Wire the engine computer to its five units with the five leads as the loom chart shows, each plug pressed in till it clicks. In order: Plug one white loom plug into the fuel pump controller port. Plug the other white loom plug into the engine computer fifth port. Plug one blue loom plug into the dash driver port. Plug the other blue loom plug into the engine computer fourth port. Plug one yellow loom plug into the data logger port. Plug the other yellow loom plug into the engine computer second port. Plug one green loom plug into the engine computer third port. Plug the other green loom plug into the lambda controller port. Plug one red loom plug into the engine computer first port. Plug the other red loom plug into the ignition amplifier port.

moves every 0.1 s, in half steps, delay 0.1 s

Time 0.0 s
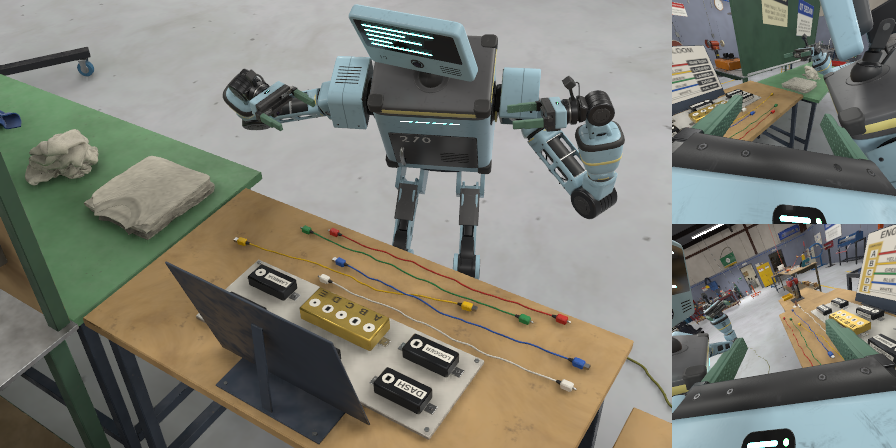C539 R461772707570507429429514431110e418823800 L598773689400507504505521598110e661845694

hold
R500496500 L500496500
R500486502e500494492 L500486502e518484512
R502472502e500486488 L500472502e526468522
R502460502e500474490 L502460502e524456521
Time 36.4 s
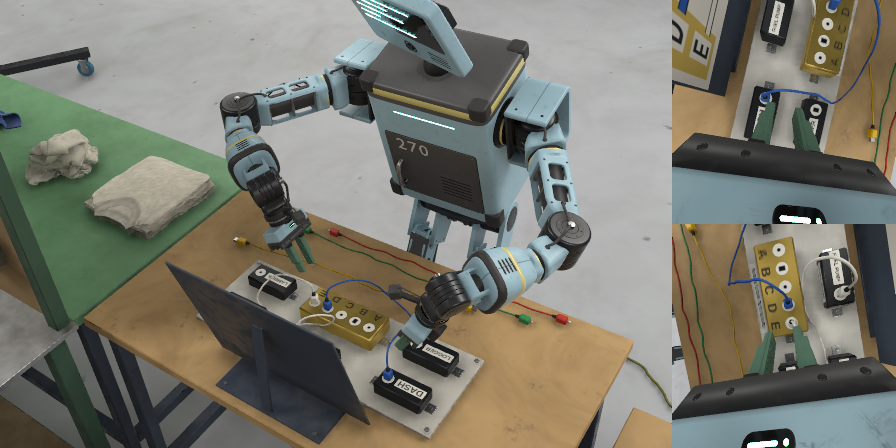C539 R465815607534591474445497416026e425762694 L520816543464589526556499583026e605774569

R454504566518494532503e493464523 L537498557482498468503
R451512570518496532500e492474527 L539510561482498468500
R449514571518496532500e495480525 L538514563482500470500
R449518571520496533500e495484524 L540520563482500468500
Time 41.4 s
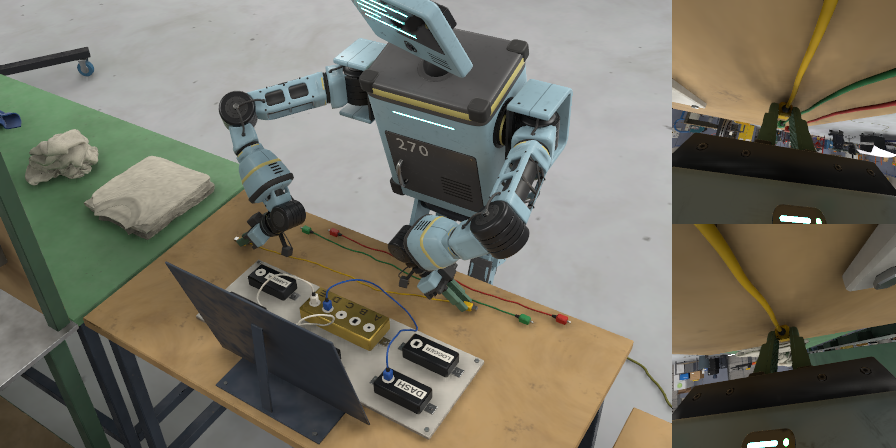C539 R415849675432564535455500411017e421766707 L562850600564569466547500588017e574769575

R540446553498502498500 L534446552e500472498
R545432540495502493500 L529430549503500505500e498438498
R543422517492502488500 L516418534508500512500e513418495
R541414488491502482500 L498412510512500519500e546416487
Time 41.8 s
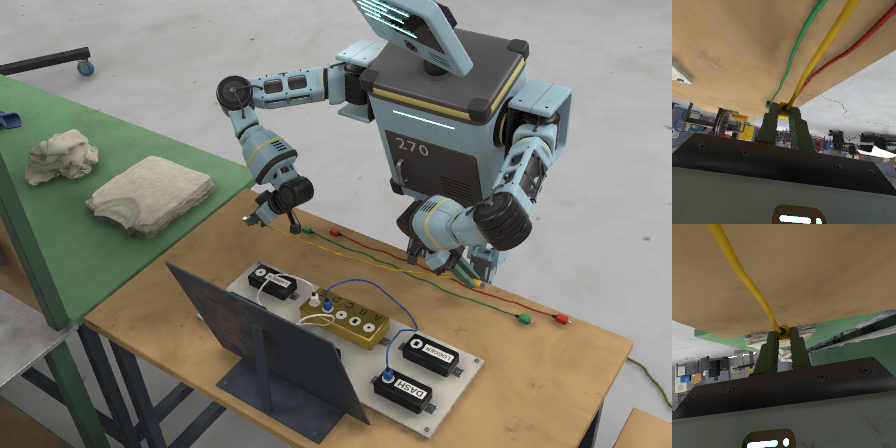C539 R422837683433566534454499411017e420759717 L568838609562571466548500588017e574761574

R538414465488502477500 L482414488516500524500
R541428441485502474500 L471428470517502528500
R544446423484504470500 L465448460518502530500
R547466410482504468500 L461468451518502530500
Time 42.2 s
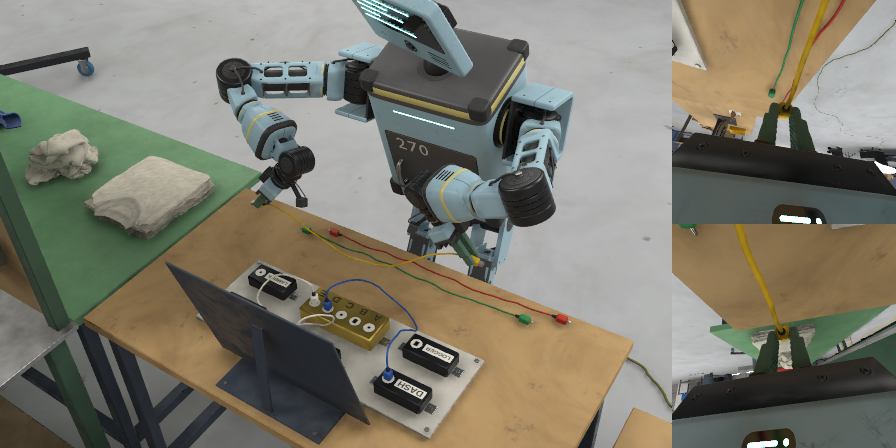C539 R431820677445579527453498412017e420751722 L565820608549583474548499587017e588745571

R548480404480502467500e504484458 L460480447518502532500
R548486404480502467500e507486455 L460486447518502532500
R548486404480502467500e507492456 L457488448518504532500
R549486402480502467500e507498456 L457488448520504533500
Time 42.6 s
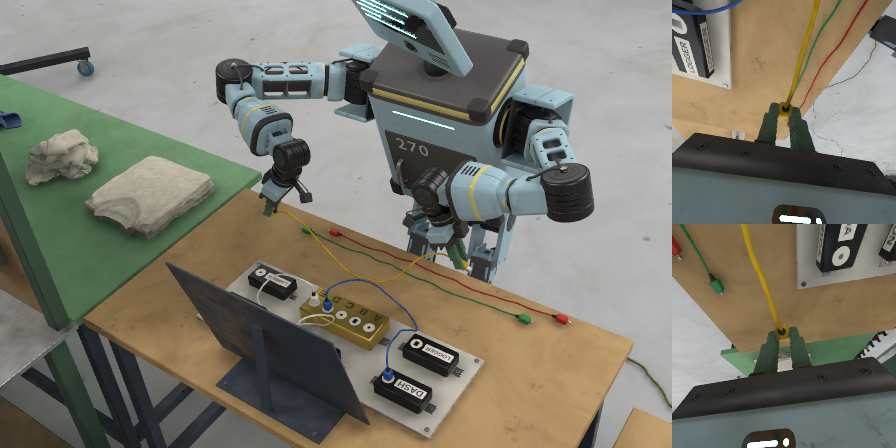C539 R441814657466592517451498413017e421747713 L556815597528595486550498586017e607743569

R549488402480504467500e506504458 L460490447520502533500
R551486402478504467500e511506455 L458488447518500532500
R552488403478502467500e511510457 L459490449518502532500e544528503
R554490405480502467500e511514455 L461492453518502532500e538530504
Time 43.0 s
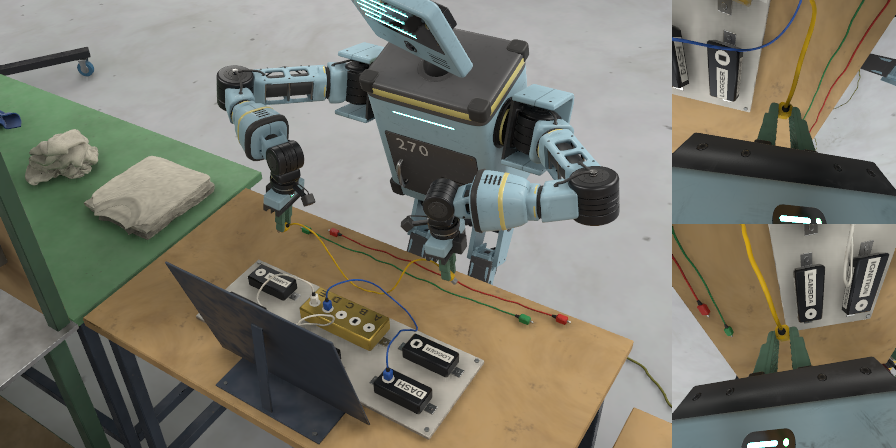C539 R452811636489599503448497415017e423747703 L547812586505600500552497585017e619746569

R556494405480502467500e514518452 L463494454520502533500
R558492404478504467500 L462492456520502533500
R562498406480504467500 L464498458520502533500
R563500409480502467500 L464498458518502532500
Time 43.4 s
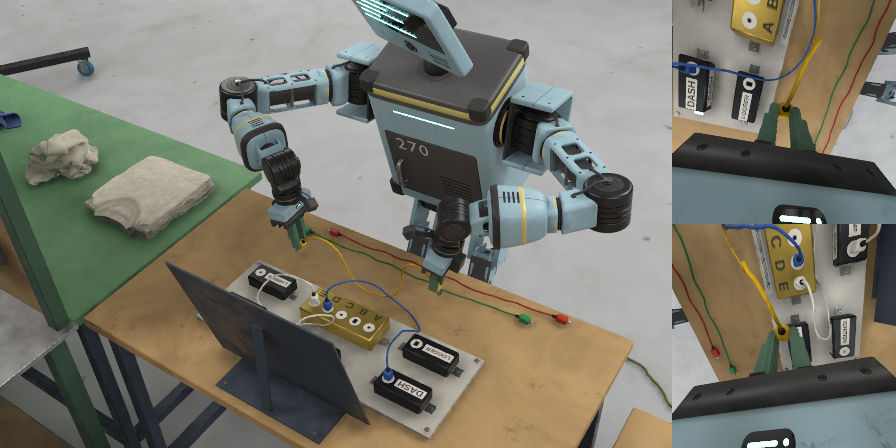C539 R464809616513598489446498416017e426751693 L539811576482597515555497584017e626752570

R565502409480502467500 L466498458518502532500
R567502410478504467500 L465498460518502532500
R569504412480504469500 L467500461518502532500
R564504417481502472500 L471500463516500530500
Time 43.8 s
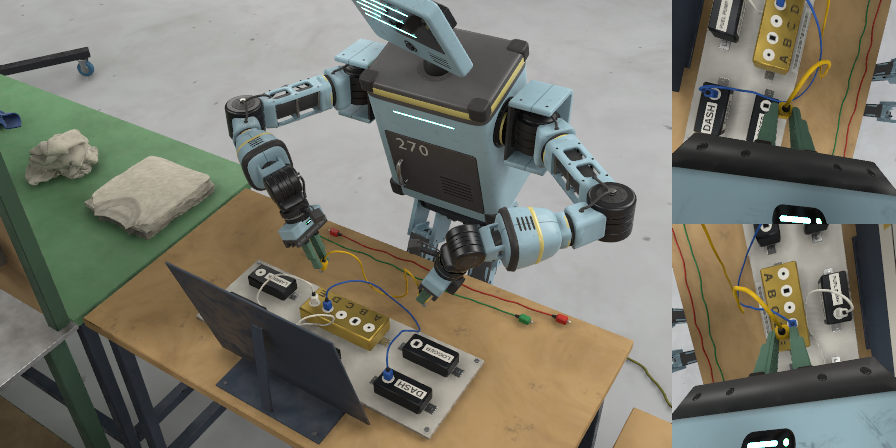C539 R478808596536590474444499417017e430759682 L531811567461587529557498582017e628759570

R558506428483502474500 L476502469515500526500
R541504447488502481500e522526474 L482500478510500520500
R527504467492502488500e514514482 L488500487507500514500
R513502484495502493500e507508493 L495498495
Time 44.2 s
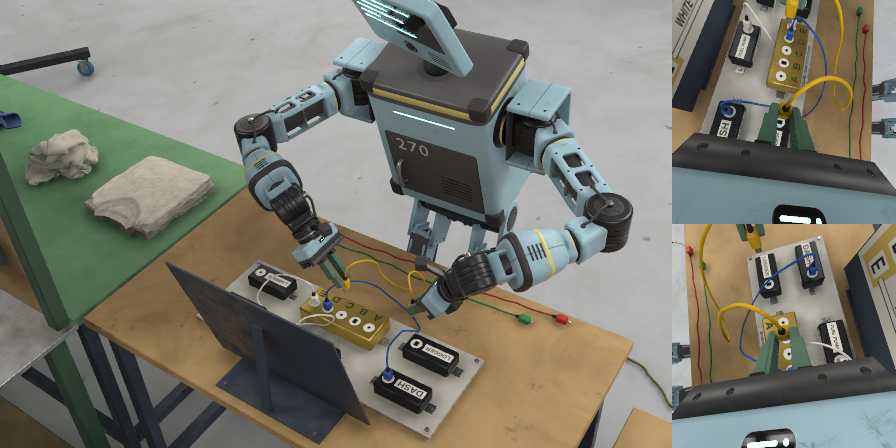C539 R490809580551578464442500418017e436766673 L526811561446575538558500582017e627765570

L498500500
hold
L500504500
hold
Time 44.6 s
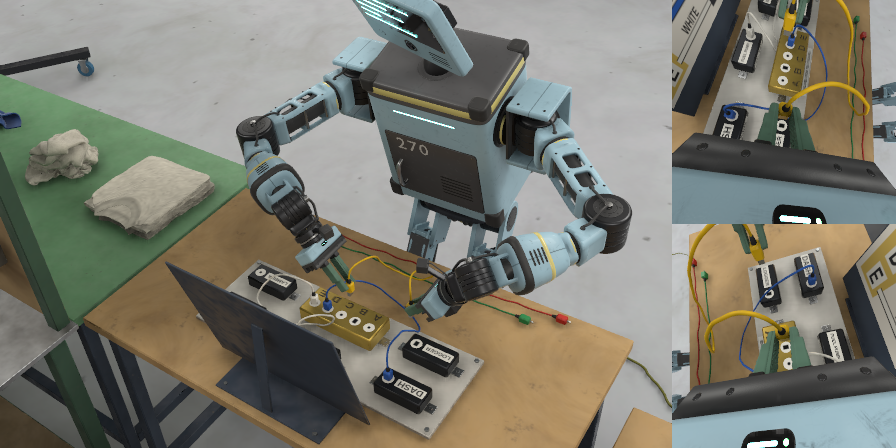C539 R491809578553576462442500419017e437767672 L525811560444573539557500582017e626766570

hold
hold
hold
hold
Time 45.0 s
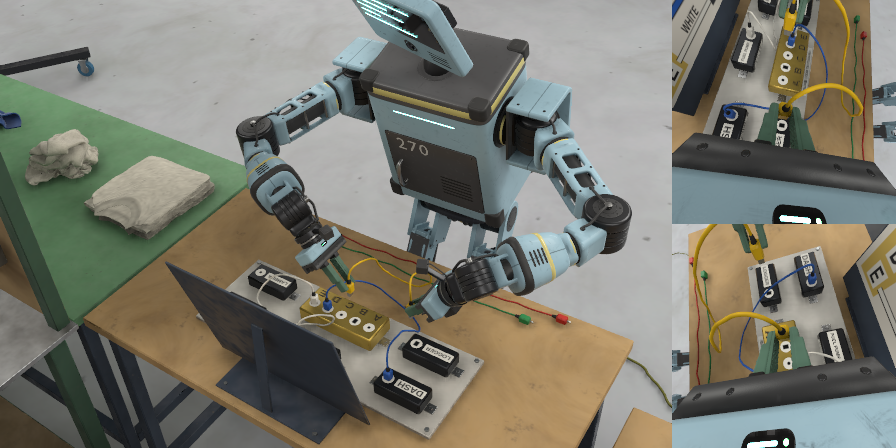C539 R491809578553576462442500419017e437767672 L525811560444573539557500582017e626766570

hold
hold
R500502500 L502502500
R500516502 L504516501
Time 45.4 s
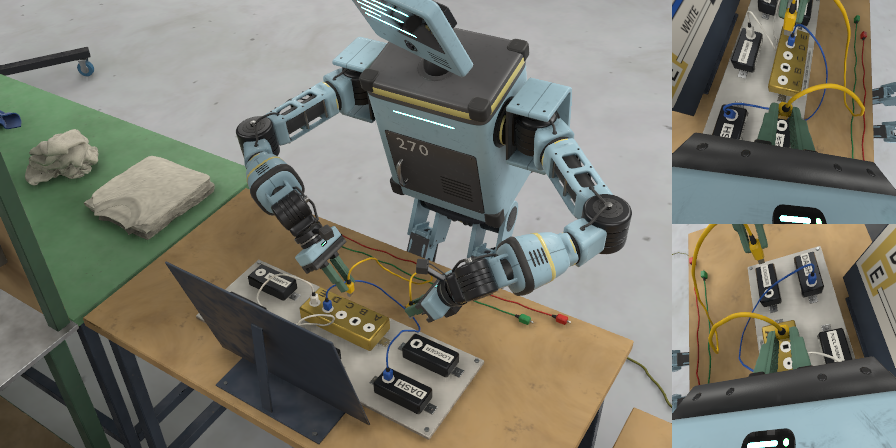C539 R491809578553576462442500419017e437767672 L525811560444573539557500582017e626766570

R500536502 L508536502500502500500
R499558506 L514558501502502502500
R498572508 L516572501e509524504
R502572513 L511572508
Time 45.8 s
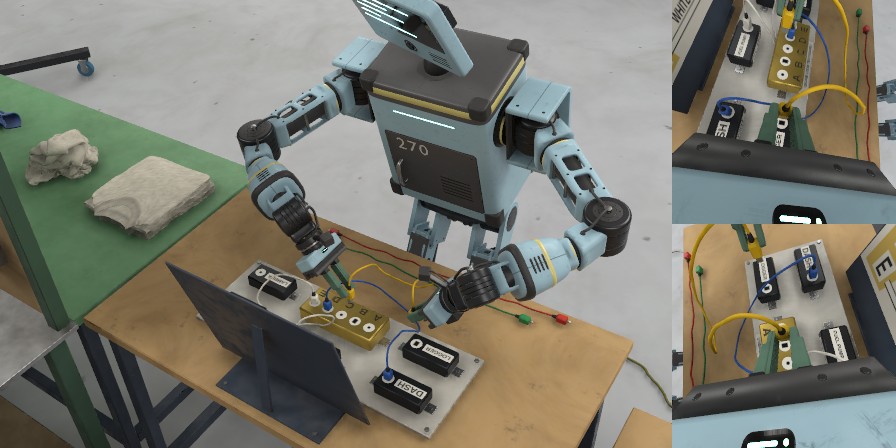C539 R491816579553576462442500419017e438771673 L527818560444572540558500581017e627769571

R507564516 L503562513
R508544512 L500546512
R506534509 L498534508
R503518505 L499520504
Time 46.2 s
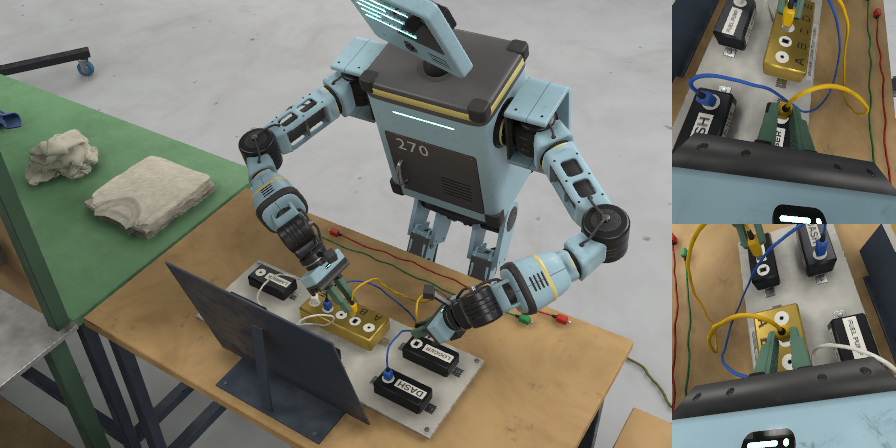C539 R492830582553576462442500419017e438778675 L528831562444572541558500581017e628774571

R502510502 L500510500
hold
R500502500 L500502500
hold
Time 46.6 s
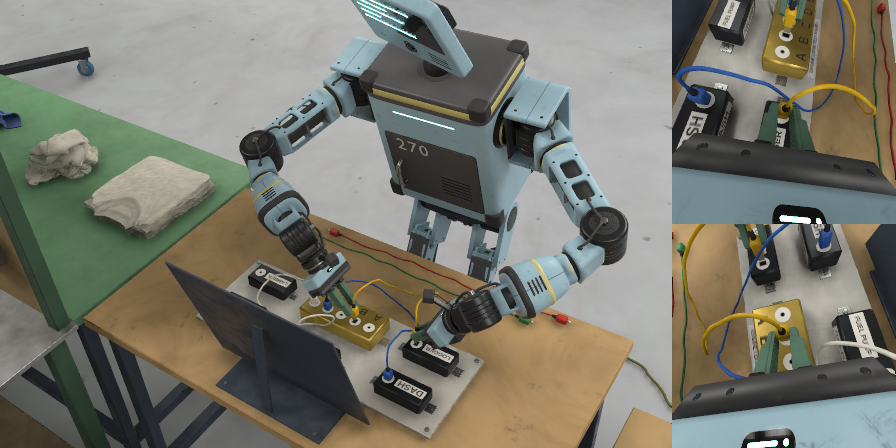C539 R493832582553576462442500419017e438780675 L528834563443572541558500581017e627775571

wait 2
R500502498 L500502502
R500504498 L500504502
R502508498 L499506504
R500510500 L500510502
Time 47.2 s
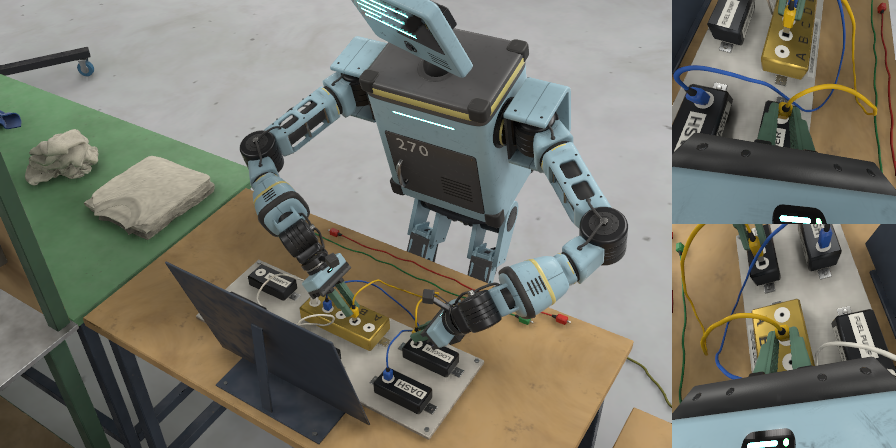C539 R493833582553576462442500419017e438780675 L528835563444572541558500581017e627775571

R500512500 L500512500
R500510500 L500512500
R500510500 L500510500
R500514500 L500512500
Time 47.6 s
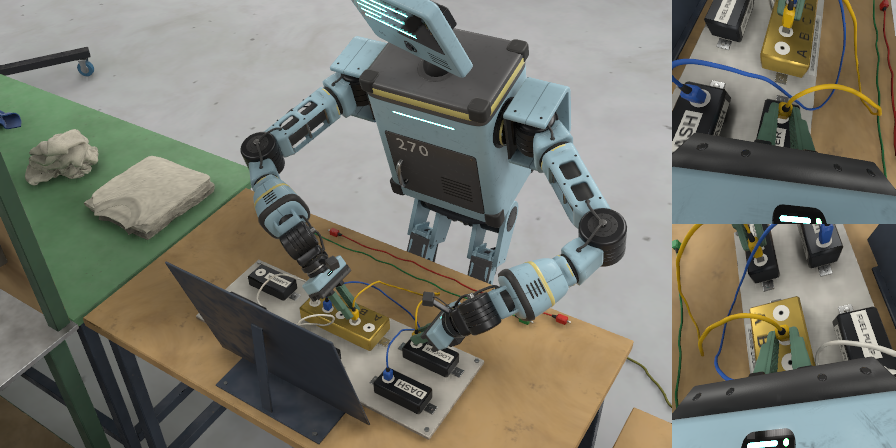C539 R493835582553576462442500419017e438781675 L528837563443572541558500581017e627776572

R500516498 L500516500
R500518498500498500500 L500518500
R500520498 L500518500
R500524498 L500522500
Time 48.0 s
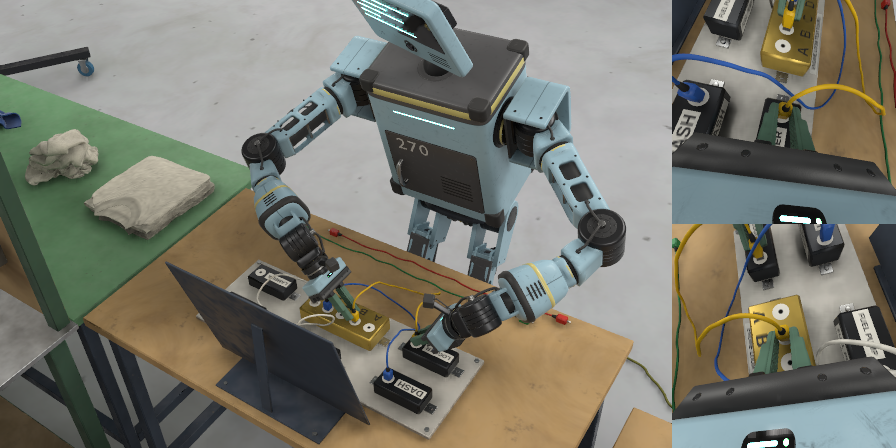C539 R493836582554575462442500418017e439782675 L528838563443571541558500581017e627777572

R500526498 L500526500
R500524498 L500524500
hold
hold
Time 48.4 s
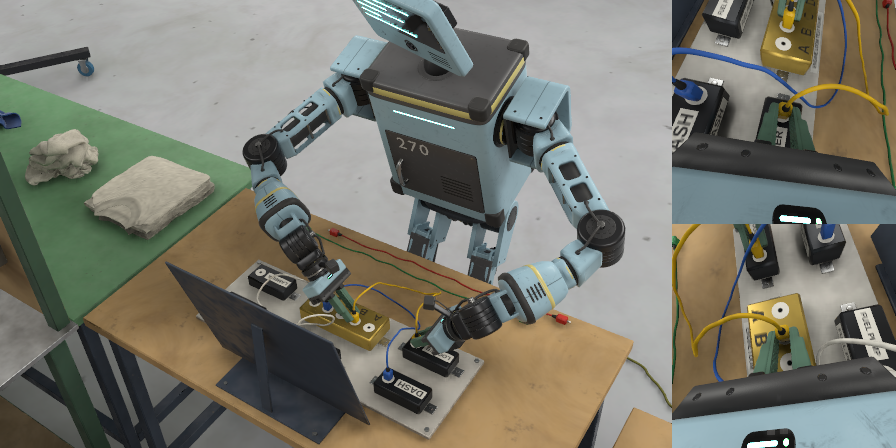C539 R493837582554575462442500418017e439783675 L528839563443571541558501581017e626778572

R500512498 L500512500
R500506498 L500504500
R500502498502500500500 L500500500
R500498498 L500496500
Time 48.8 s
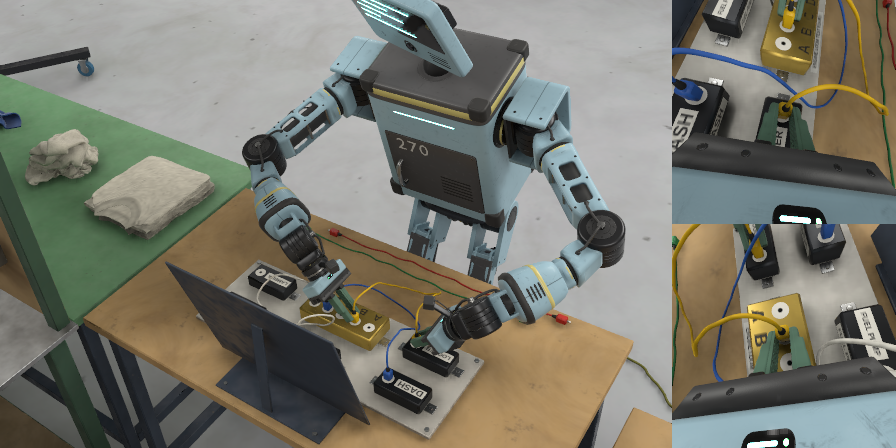C539 R493837582554575462442500418017e439783675 L528839563443571541558500581017e626778572

hold
hold
R500500500498500500510 L500498500500500500510
R500500500498500500509 L500500500502500500509
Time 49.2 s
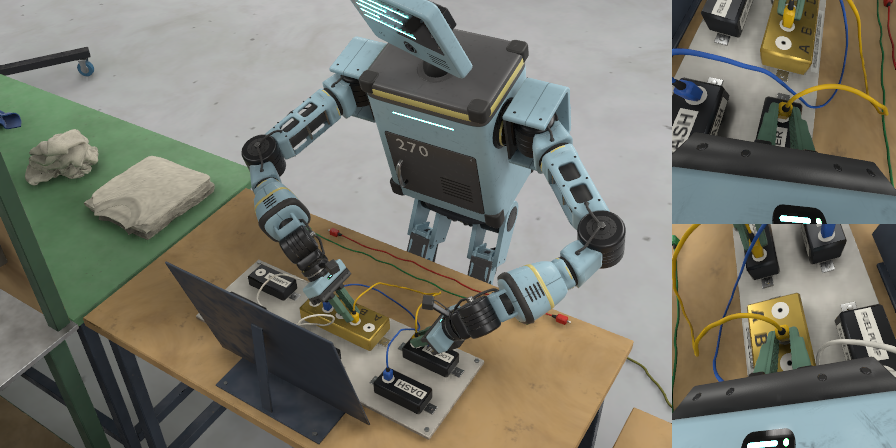C539 R493837582554576463442501418017e439783675 L528839563444572540558500581017e626778572

hold
R502504500
hold
hold
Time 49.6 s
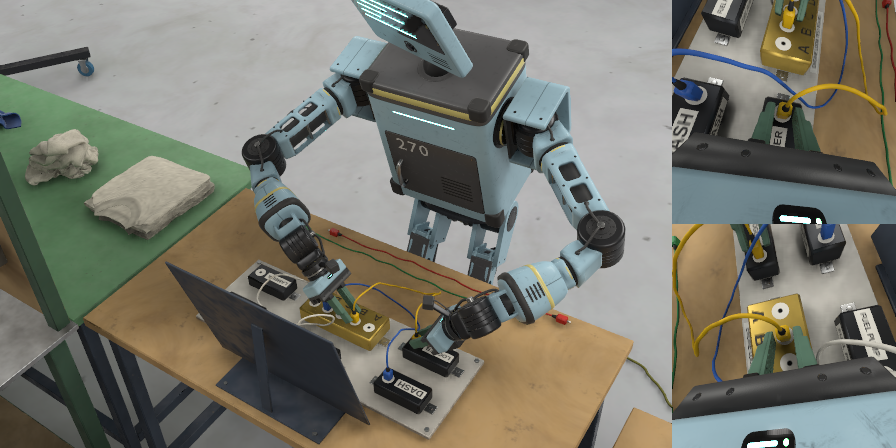C539 R493837582554575462442500418026e439783675 L528839563444572541558499581026e626778572

R500502500
hold
L500502500
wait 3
R493486505 L509484494
R483466511502500500500 L518464489498500500500
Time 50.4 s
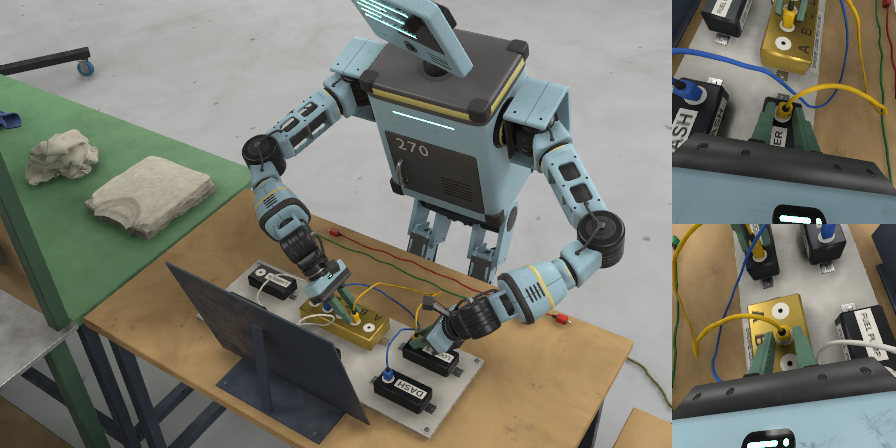C539 R493837582554575462442500418026e439783675 L528839563444572541558499581026e626778572

R477440522505500505500e477450514 L527438489495500493500
R477426532508500512500 L532422494491500486500
R479422541512500521500 L534418503486500479500
R483434552519500526500 L536434513481500472500
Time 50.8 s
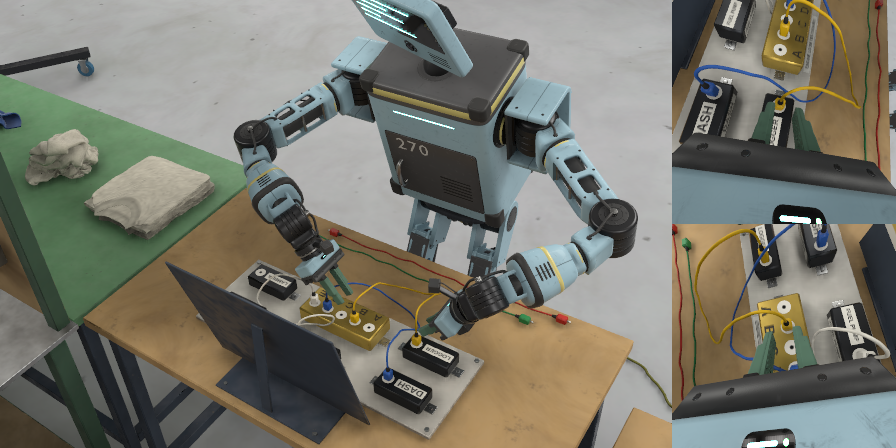C539 R488824587549580465442500418026e434773678 L534825561448577537558500581026e631770572

R482450560523500529500 L539452518480500467500e510446500
R480468567523500529500 L543470521480500467500e508454502
R478490577522500531500 L546488524480500467500
R477504583522500531503 L548500526480500467503
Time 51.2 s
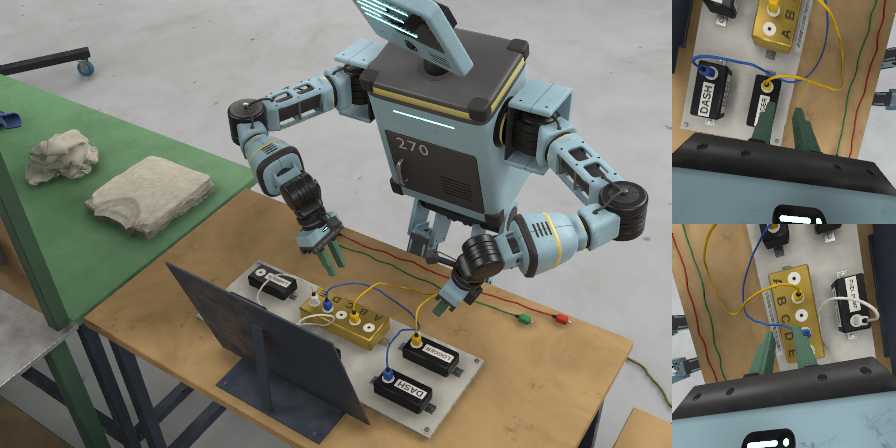C539 R484814601530593478442500419026e432759680 L543815565468592523558499582026e635759572

R478514589523500529500 L552508527480500467500
R478516589523500529500 L552512527478500469500
R475518591522500531500 L554518527480500467500
R475516591522500531500 L554516527480500467500
